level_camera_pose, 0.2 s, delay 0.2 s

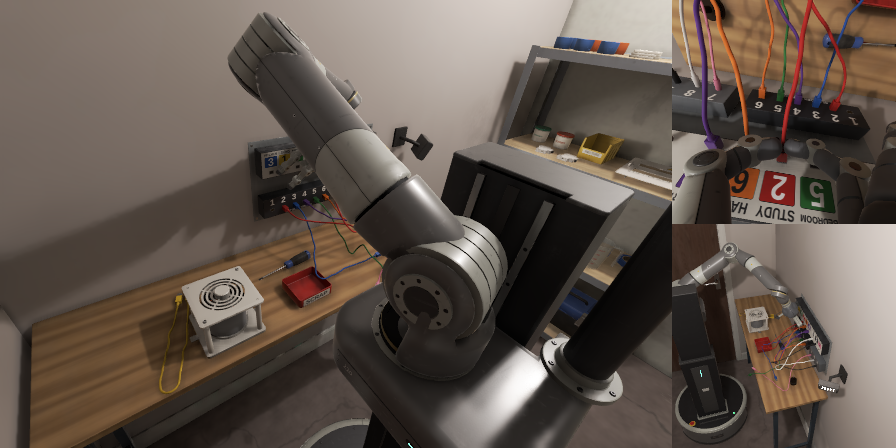R -33 441 996, -23 89 38, -75 9 -66, 1, tips 0 -15 157, 30 126 156, 0 10 160, -30 127 155. Base. Camera 1562, 4 55 84, 100 -7 0
R492610499477589538425509434001t500500500i500500500m500500500r500500500 B500500500

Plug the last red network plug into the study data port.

R488611502477589539426510434000t500503500m500496498r500499501
